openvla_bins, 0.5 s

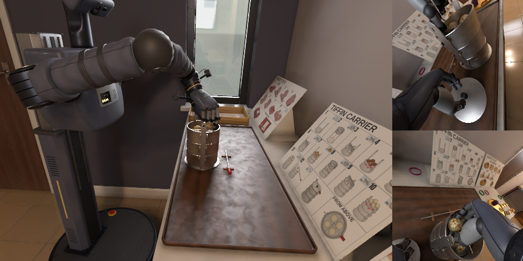R 53 -25 821, 5 89 45, 68 30 -67, 20, tips 15 22 124, 15 70 125, 7 44 66, -10 41 60, -21 40 54. L 25 17 993, -3 92 39, -62 -32 72, 30, tips 15 -25 124, 24 -69 125, 6 -69 126, -10 -40 66, -21 -39 59. Base. Camera 454, 3 -92 -39

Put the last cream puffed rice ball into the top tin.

129 128 127 128 128 128 13 128 128 128 128 128 128 128 128 128 128 128 128 128 128 128 128 128 128 128 128 128 79 128 128 128 128 128 128 128 128 128 128 128 128 128 128 128 128 128 128
